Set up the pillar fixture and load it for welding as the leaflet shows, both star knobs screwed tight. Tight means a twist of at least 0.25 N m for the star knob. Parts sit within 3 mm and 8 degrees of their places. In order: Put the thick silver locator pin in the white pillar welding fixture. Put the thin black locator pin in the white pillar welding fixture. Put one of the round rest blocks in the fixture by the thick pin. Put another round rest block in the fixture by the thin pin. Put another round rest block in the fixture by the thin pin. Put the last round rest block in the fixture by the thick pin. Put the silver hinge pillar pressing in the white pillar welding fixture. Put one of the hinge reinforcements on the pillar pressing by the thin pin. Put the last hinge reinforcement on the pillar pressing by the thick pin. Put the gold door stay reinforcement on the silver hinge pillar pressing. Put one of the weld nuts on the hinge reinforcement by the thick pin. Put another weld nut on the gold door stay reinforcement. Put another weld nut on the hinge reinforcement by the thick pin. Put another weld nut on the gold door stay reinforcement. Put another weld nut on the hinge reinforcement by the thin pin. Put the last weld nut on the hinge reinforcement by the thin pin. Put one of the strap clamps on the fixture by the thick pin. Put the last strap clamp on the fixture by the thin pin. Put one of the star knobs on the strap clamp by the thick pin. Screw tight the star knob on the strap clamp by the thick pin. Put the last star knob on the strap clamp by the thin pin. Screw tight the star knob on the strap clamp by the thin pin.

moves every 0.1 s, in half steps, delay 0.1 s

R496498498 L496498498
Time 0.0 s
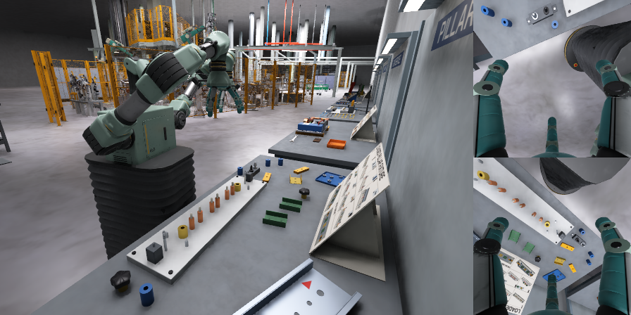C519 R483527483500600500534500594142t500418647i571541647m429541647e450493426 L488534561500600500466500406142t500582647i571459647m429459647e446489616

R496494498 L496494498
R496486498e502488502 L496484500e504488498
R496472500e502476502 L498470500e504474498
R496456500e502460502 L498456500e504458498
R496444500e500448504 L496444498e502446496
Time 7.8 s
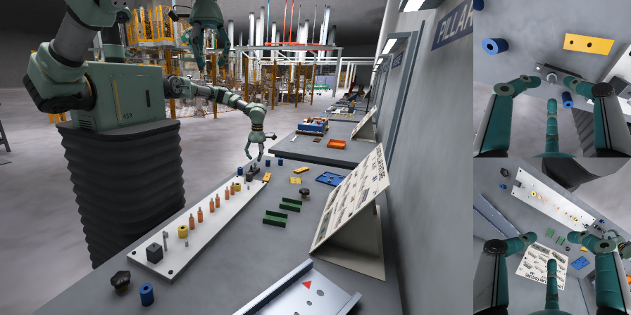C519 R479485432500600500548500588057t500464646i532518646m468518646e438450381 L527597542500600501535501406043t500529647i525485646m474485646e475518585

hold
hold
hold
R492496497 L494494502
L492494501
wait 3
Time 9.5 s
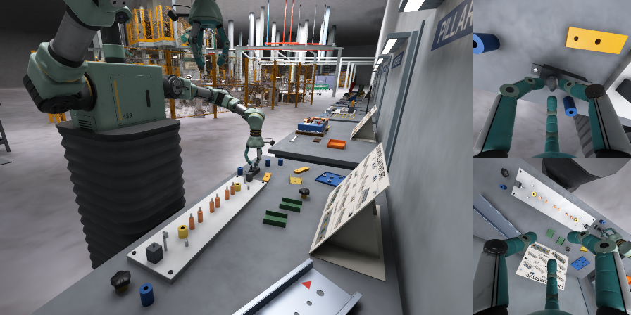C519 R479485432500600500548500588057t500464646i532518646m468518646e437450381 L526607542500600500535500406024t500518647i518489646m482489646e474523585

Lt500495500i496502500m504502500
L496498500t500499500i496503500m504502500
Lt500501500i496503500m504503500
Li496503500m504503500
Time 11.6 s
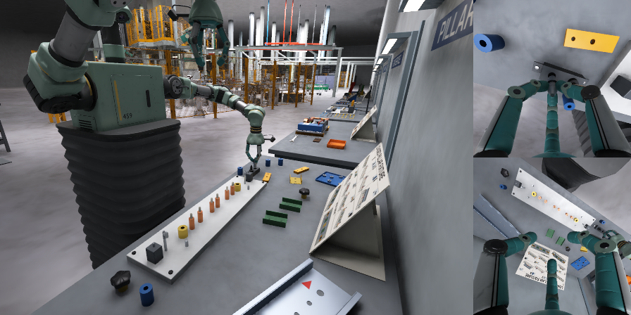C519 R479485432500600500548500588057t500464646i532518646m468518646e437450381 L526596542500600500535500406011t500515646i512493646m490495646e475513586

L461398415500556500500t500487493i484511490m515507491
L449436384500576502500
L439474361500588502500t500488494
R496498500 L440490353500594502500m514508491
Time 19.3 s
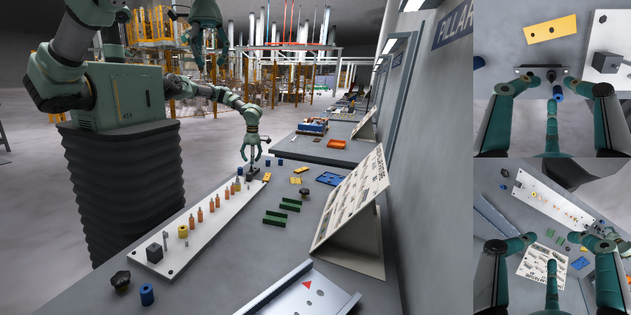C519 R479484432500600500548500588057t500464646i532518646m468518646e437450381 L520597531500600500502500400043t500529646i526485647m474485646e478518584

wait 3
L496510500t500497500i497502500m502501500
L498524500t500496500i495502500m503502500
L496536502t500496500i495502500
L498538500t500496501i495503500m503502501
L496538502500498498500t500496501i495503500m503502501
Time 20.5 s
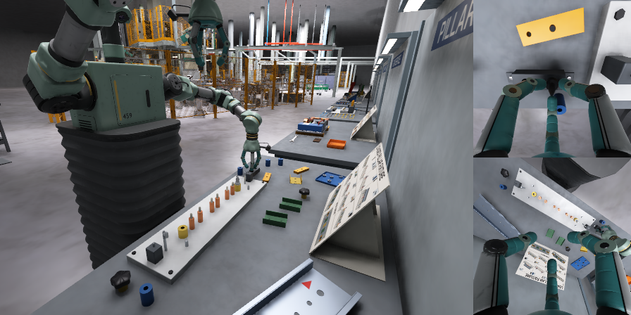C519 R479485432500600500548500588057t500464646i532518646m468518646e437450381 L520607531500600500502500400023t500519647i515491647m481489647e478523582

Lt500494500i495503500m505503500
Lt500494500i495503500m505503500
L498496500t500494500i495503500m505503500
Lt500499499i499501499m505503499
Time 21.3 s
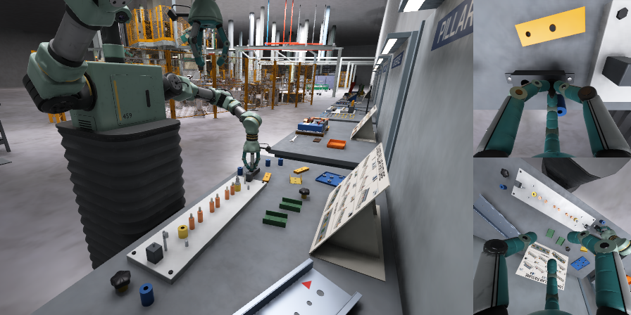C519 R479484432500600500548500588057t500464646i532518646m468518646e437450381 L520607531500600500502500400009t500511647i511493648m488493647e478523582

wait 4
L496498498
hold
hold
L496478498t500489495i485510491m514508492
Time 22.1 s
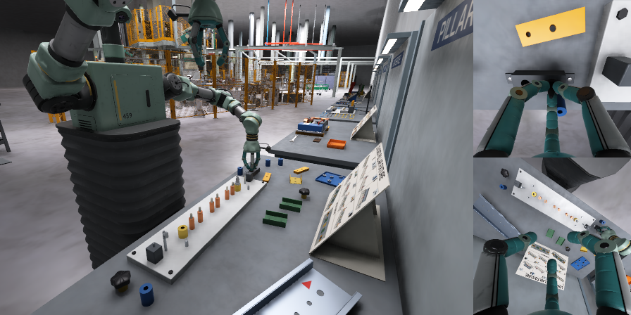C519 R479484432500600500548500588057t500464646i532518646m468518646e437450381 L520607531500600500502500400009t500510647i511493648m488493647e478523582

L496454498t500488493i483511489m516509490
L496424496t500487493i481512488m517510489
L495404492500504500500t500488494i483511489m514508492
L484384471500516500500t500490495i485510491m511506494
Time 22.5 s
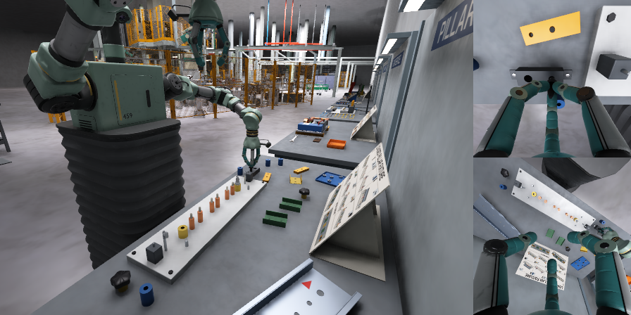C519 R479485432500600500548500588057t500464646i532518646m468518646e437450381 L520598531500600500502500400007t500509647i511493648m489494646e478518583

L472372448500530500500
L455386410500550500500t500489494i484511490m512507493
L439414381500564500500t500487493i482511488m514508492
L429452356500576502500t500486492i480512487m516509491
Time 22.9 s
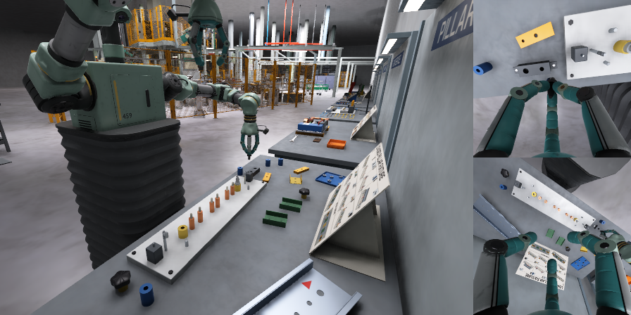C519 R478484432500600500548500588057t500464646i532518646m468518646e437450381 L514580519500600500479500402007t500510647i511493648m489494646e481518581

L424476347500582500500
L422490343500584500500
L420494343500586500500
L420496341500586500500
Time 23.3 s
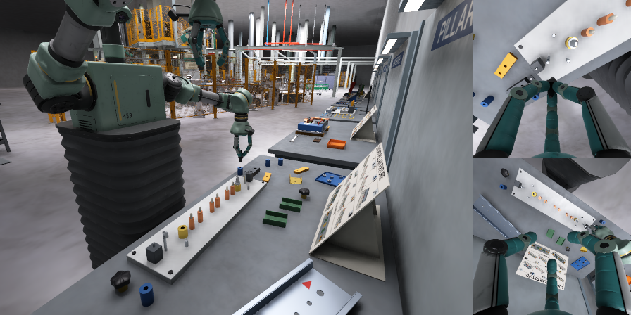C519 R479485432500600500548500588057t500464646i532518646m468518646e437450381 L503577493500600500437500423007t500510647i510493648m489494646e496530562

L420496341500586500500e586516328
L420496343500584500500e577500320
L420496343500584500500
L420496343500584502500
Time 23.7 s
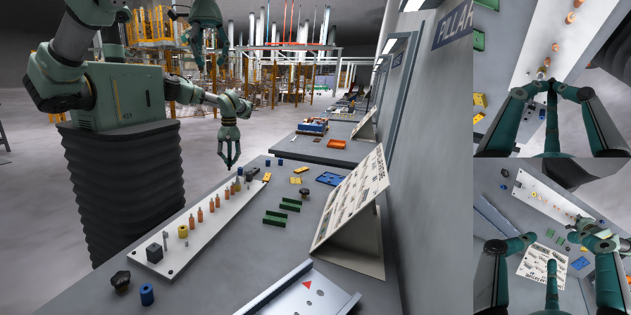C519 R479485432500600500548500588057t500464646i532518646m468518646e437450381 L489577464500600500405500467007t500509647i510493648m489494646e510532532

L420496343500586502500
L422496343500586500500e507490310
L422496345498586500500e491488317
L420496343498584500500e476486322
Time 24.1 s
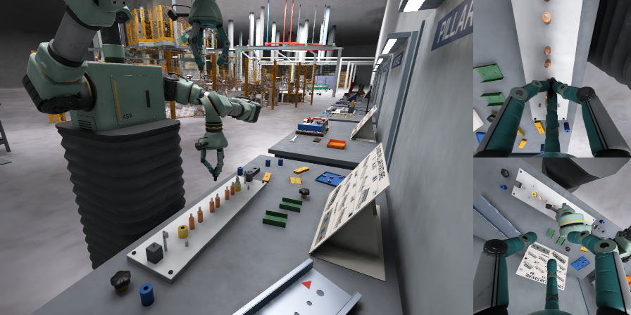C519 R479484432500600500548500588057t500464646i532518646m468518646e437450381 L476577438500600500401500516007t500510647i510493648m489494646e512530500

L420498345498584500500i481513486m515508491e464480329
L420508345498584500500e451478336
L424522351498582500500e440488351
L436546371498570500500e437504379
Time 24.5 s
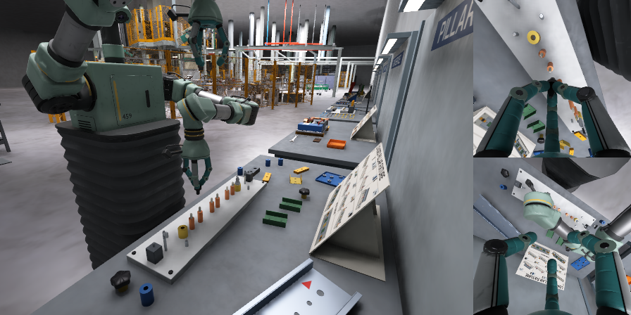C519 R479484432500600500548500588057t500464646i532518646m468518646e437450381 L465579416500600500417500555007t500510647i510493648m489494646e505526472

L448566398498556500500e441526411
L467570437498534500500e458536450
L482560469498518502500e472540478
L495542492e488526497
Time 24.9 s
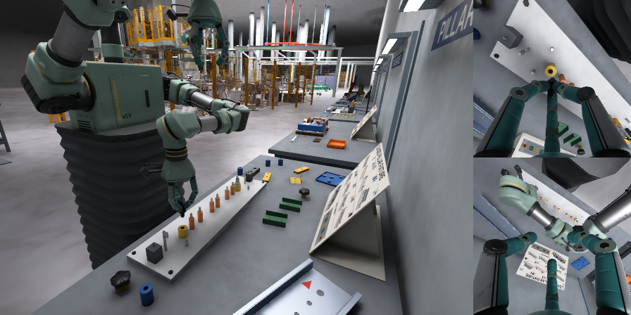C519 R478484431500600500548500588057t500464646i532518646m468518646e437450381 L458590401500600500434500575007t500510647i510493648m489494646e497531460

L498526500e496514502
L500512502500500500500
hold
hold
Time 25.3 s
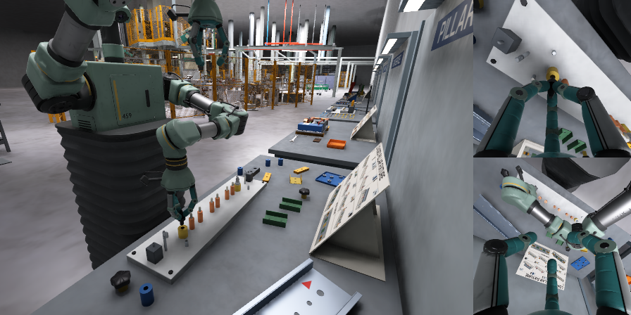C519 R479485432500600500548500588057t500464646i532518646m468518646e437450381 L459593401500600500434499575007t500510647i510493648m489494646e497532460

hold
L498498502
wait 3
Li480514486m514508492
L500496504
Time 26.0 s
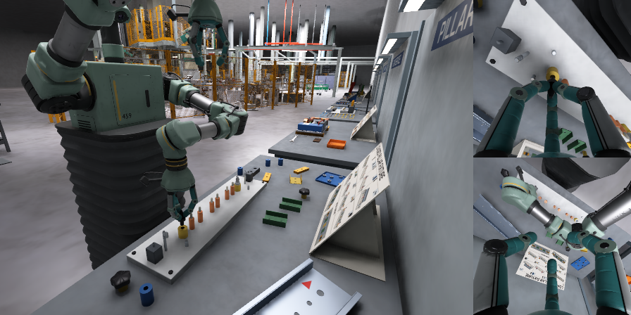C519 R478484432500600500548500588057t500464646i532518646m468518646e437450381 L459593401500600500434499575007t500510647i510493648m489494646e497532460

hold
hold
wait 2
L498500502496500498500
L498504504492500495500
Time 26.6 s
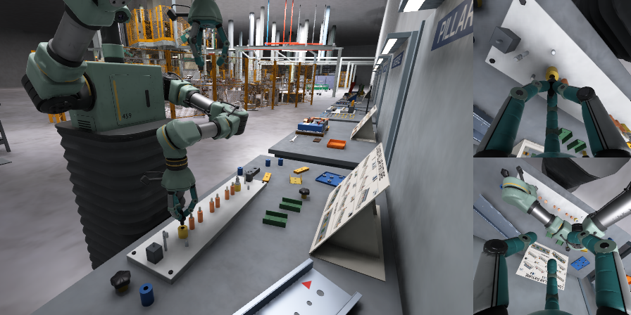C519 R478484432500600500548500588057t500464646i532518646m468518646e437450381 L459593402500600500434500575007t500510647i510493648m489494646e497532460

L496508506488502495500
L495510508490500495500e507506513
L496512506492500495500e505500508
L498512504496500498500e504494502
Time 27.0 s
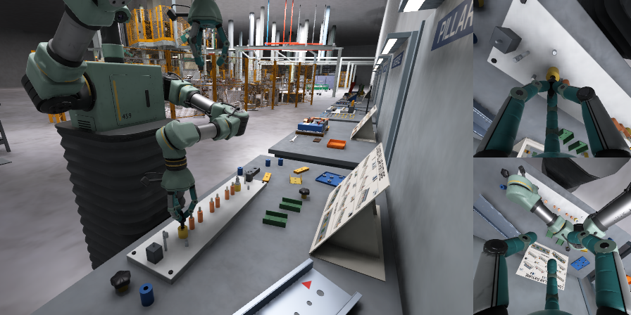C519 R478484432500600500548500588057t500464646i532518646m468518646e437450381 L458595402503600494434506575007t500510647i510493648m489494646e498533462

L498512502e502496500
L498512502
L498512502
L498512502
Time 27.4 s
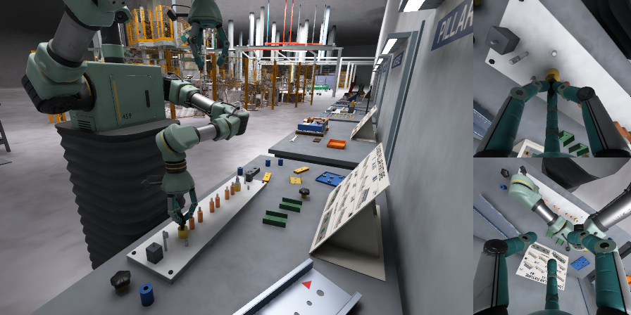C519 R478485432500600500548500588057t500464646i532518646m468518646e437450381 L458598402503600494434507575007t500510647i510493648m489494646e498533462

L500512502t501486492i480515486m514507493
L498512502
L498512502
L498512502
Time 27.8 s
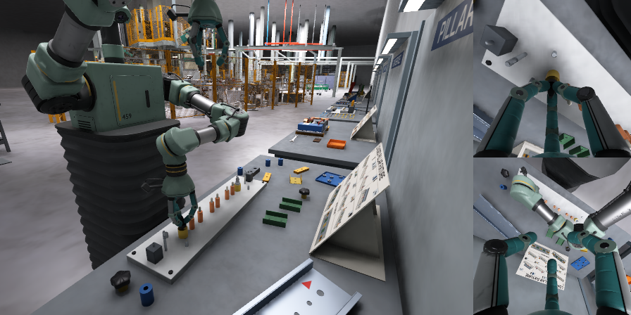C519 R478484432500600500548500588057t500464646i532518646m468518646e437450381 L458600402503600494434507575007t500510647i511493648m489494646e497534462

L498510502
hold
L498498502
hold
hold
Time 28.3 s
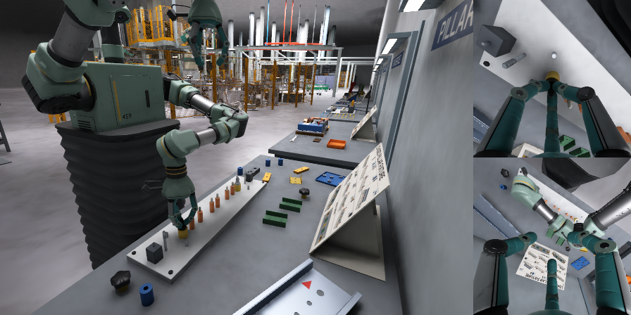C519 R478484432500600500548500588057t500464646i532518646m468518646e437450381 L458601402503600494434507575007t500510647i510493648m489494646e497535462

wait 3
Lt501488494i484512489m511506495
Lt500495498i493505496m504502498
Lt500501500i501500500m499500500
Lt500502500i502499500m498499500
L500498502t500503500i503498500m497499500
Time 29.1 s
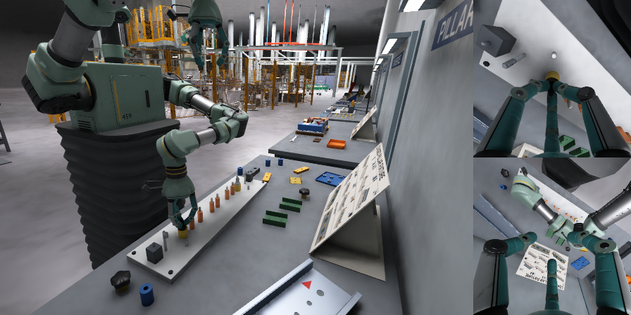C519 R478484432500600500548500588057t500464646i532518646m468518646e437450381 L458601402503600494434507575009t500511647i511493648m488493647e497535462

Lt500504500i504498500m497498500
Lt500511500i509495499m491495500
L498496502t500518500i515492499m485491500
Lt500520500i517491499m483490500
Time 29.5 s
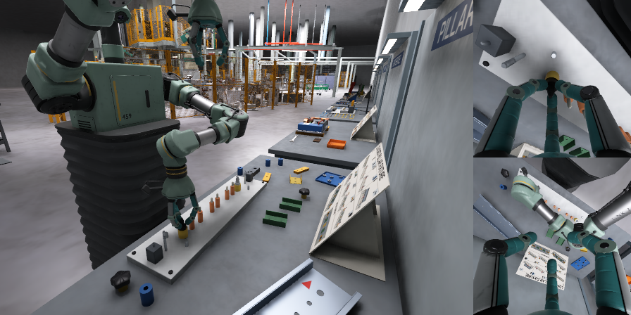C519 R478484432500600500548500588057t500464646i532518646m468518646e437450381 L458601402503600494434507575031t500523647i520488647m479488647e497535462

Lt500514499m489494500
Li506497499
hold
hold
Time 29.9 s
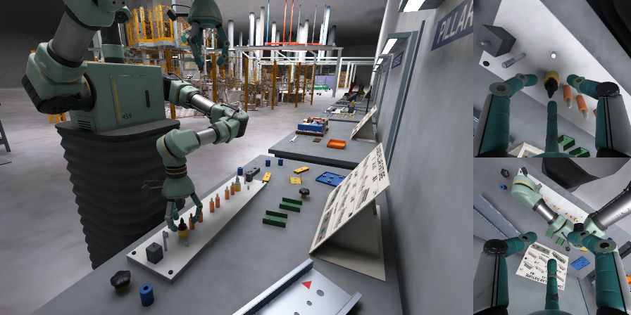C519 R478484432500600500548500588057t500464646i532518646m468518646e437450381 L458601402503600494434507575057t500537646i531482646m469482647e497535462

hold
L498496502
L498478502
L500458504
L509440517500496500500
L523438538500488500500
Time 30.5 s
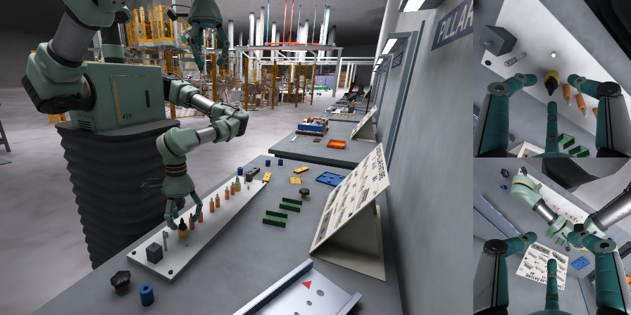C519 R478484432500600500548500588057t500464646i532518646m468518646e437450381 L458597402503600494434507575057t500537646i531482646m468482647e499531462

L548448574502478500500e549474570
L570462608502468500500e560482607
L586478635502460500500e563492639
L591486646502458500500e558496659
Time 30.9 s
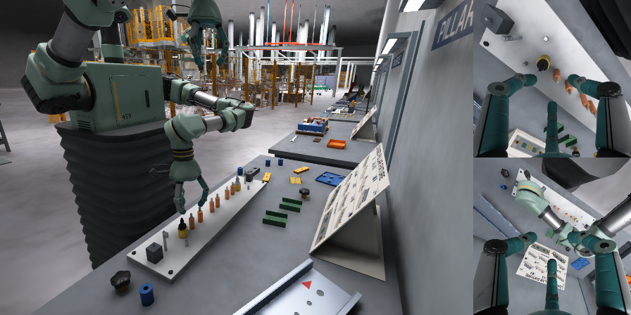C519 R478484432500600500548500588057t500464646i532518646m468518646e437450381 L466589414504600495425506566057t500537646i531482646m468482647e507527477

L593494648502456498500e547500668
L591498646502458498500
L591498646502456498500
L591498644502456498500
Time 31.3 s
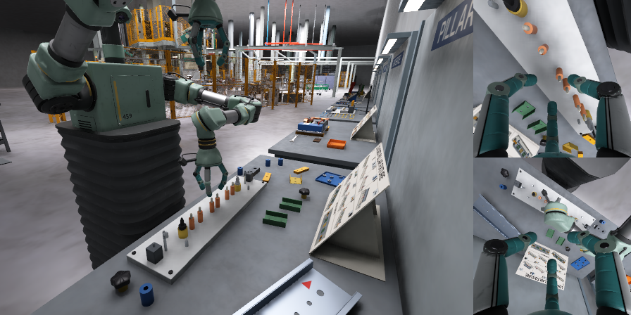C519 R479485432500600500548500588057t500464646i532518646m468518646e437450381 L482588439505600496411506546057t500537646i531482646m468482647e514527505

L591498644502456498500
L591498644500458498500e476486677
L589498644500458498500
L591498646500458498500
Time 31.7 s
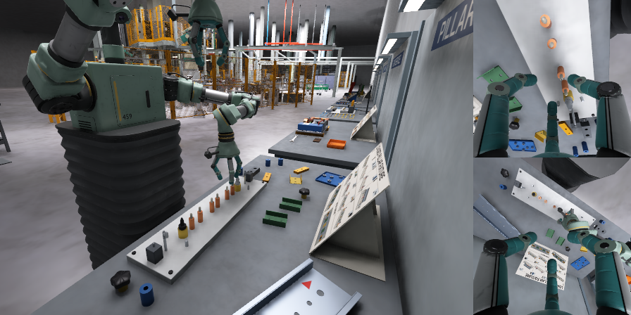C519 R479484432500600500548500588057t500464646i532518646m468518646e437450381 L497588463506600498403507523057t500537646i531482646m468482647e511524535

L589498644502456498500
L591498644500456498500
L591496644500456498500
L591496644500458496500
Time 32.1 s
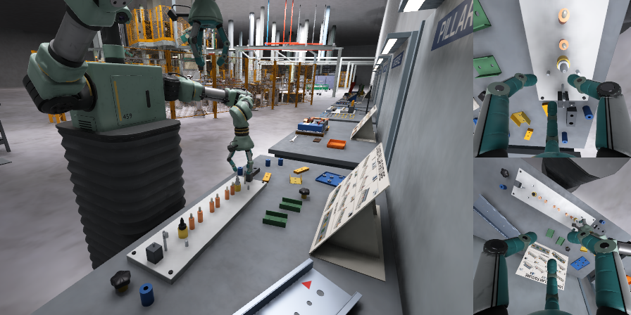C519 R479484432500600500548500588057t500464646i532518646m468518646e437450381 L513589487507600499400507498057t500537646i531482646m468482647e501519559

L591496644500458496500
L591498644500458496500
L591498644500456496500
L591498644500456496500
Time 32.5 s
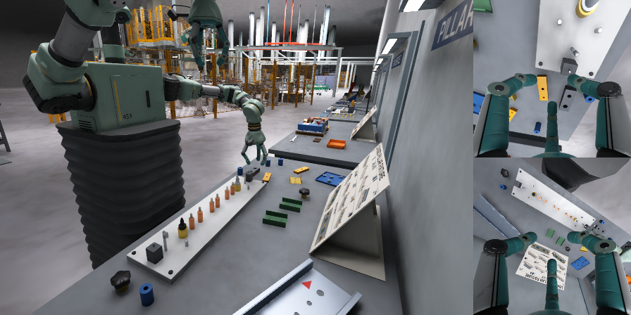C519 R479484432500600500548500588057t500464646i532518646m468518646e437450381 L528589511509600501404509474057t500537646i531482646m468482647e491515573

L591496644500456496500
L591496644498458496500
L591496646498458494500
L589498646498458494500
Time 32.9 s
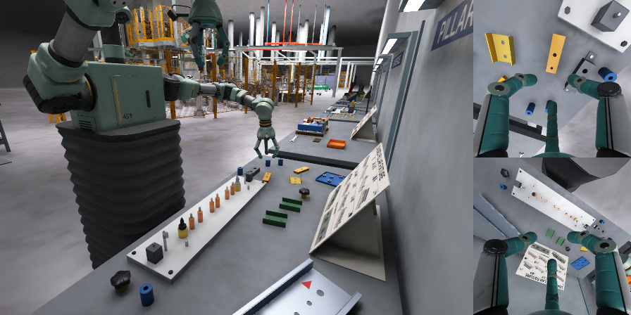C519 R479484432500600500548500588057t500464646i532518646m468518646e437450381 L545589538510599503415510449057t500537646i531482646m468482647e485513578

L591504644498458494500
L589514640498458494500
L580530627500462496500
L568544608500466496500
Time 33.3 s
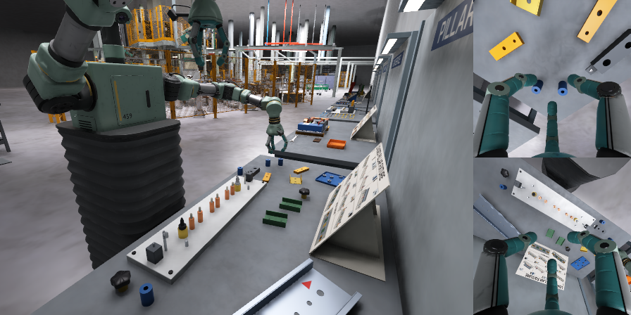C519 R479484432500600500548500588057t500464646i532518646m468518646e437450381 L559590559511599504428511432057t500537646i531482646m468482647e487514576

L546548576500476496500
L527546544
L509534519
L502524506502498498500
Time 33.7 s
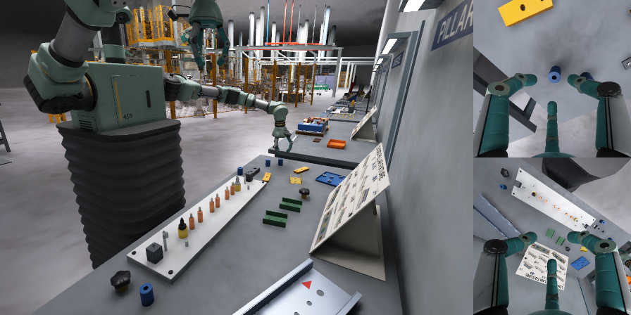C519 R479485432500600500548500588057t500464646i532518646m468518646e437450381 L567598571512599505438511423057t500537646i531482646m468482647e492519571

hold
L496504498
hold
hold
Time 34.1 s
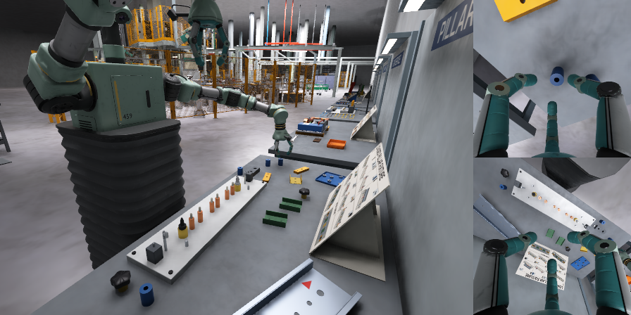C519 R479484432500600500548500588057t500464646i532518646m468518646e437450381 L567601572512599506438512422057t500537646i531482646m468482647e492521570

hold
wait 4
L496494496
L494494496
hold
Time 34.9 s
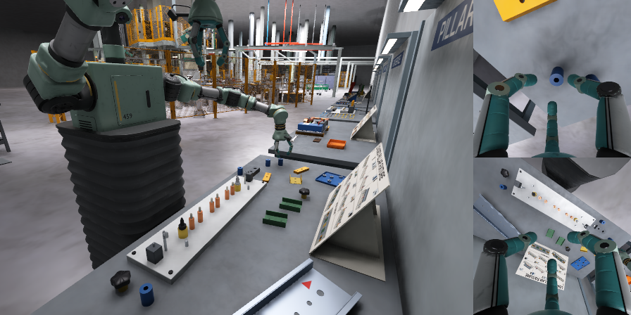C519 R479484432500600500548500588057t500464646i532518646m468518646e437450381 L567601572512599506438512422057t500537646i531482646m468482647e492520570

hold
hold
L492510495t500498500i498501500m503501500
L491524491498500498500t500496500i496502500m505502500
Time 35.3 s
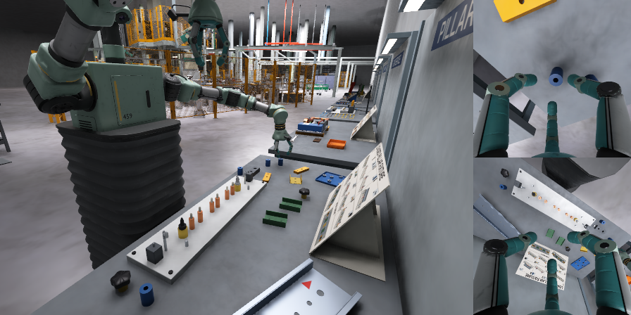C519 R479484432500600500548500588057t500464646i532518646m468518646e437450381 L567601572512599506438512422056t500536646i531482646m469482647e492520571

L491536491t500496500m505502500
L494538494t500496500i496502500m504503500
L496536498500500500500t500496500i496502500m504503500
L496534498t500496500i496502500m504503500
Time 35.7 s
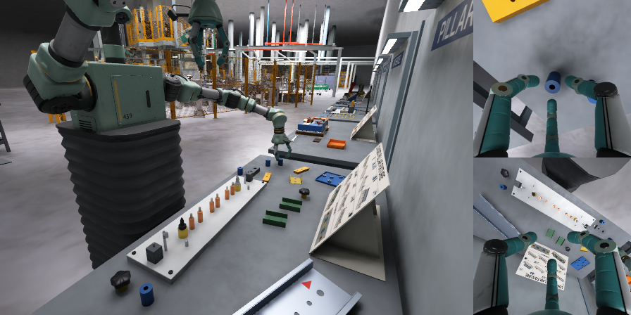C519 R479484432500600500548500588057t500464646i532518646m468518646e437450381 L566609571513599505438512422043t500530646i526485646m475486647e492523570

L496524498t500496500i496502500m505503500
Lt500496500i496502500m505502500
Lt500496500i496502500m505502500
Lt500496501i496502501m505503500
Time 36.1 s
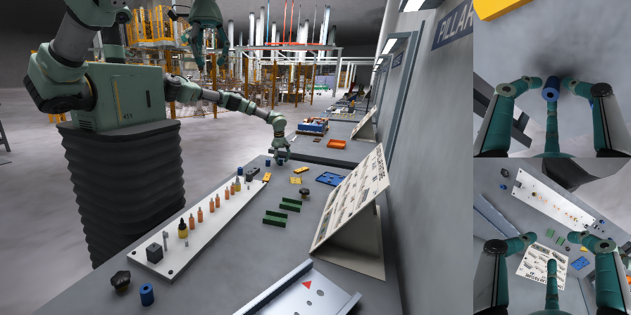C519 R479485432500600500548500588057t500464646i532518646m468518646e437450381 L566611571513599505438512422034t500526646i522487646m480488647e493525568

Lt500496501i496502501m505503500
Lt500495500i496503500m505503500
Lt500494500i495503500m500500499
Lt500494499i499501499m499500499
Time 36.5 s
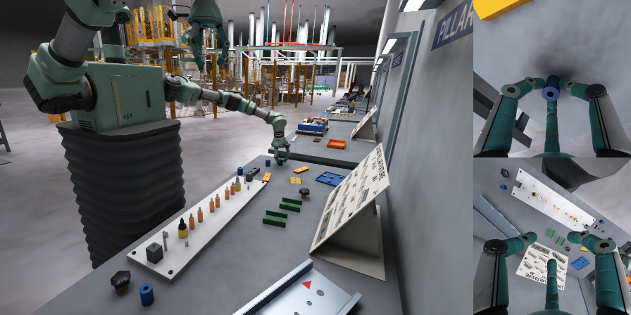C519 R479484432500600500548500588057t500464646i532518646m468518646e437450381 L566611570513599505438512422025t500519647i518489648m483490647e493525568

Lt500498499i496502498m505503498
Lt500494497i490506495m512507495
Lt500492495i487508493m515509493
Lt500491496m513507494
hold
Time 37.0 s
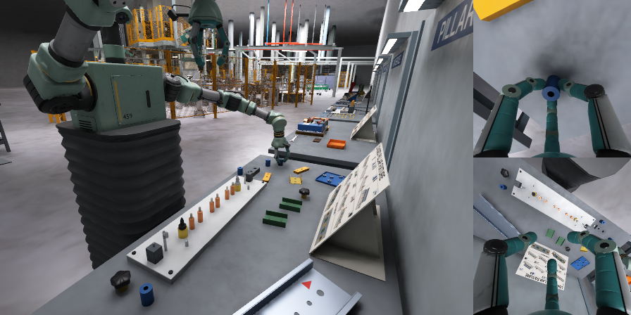C519 R479484432500600500548500588057t500464646i532518646m468518646e437450381 L566611571513599505438512422022t500520646i517490646m485491646e493525568

hold
L496470500t500490496i487507494m512507494
L494442498m513508494
L491400489
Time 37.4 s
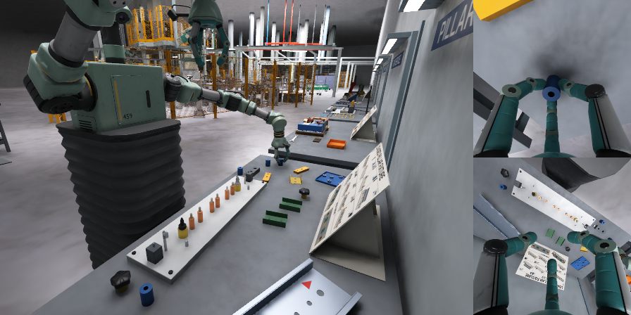C519 R479485432500600500548500588057t500464646i532518646m468518646e437450381 L566609570513599505438512422022t500519646i517490646m485491646e492524569

L482372476500498500500t500489495i486507493m513508493
L466366447500494500500t500488494i485508492m515509491
L448380418500490500500t500487494i484509492m516510491
L431420386500488500500
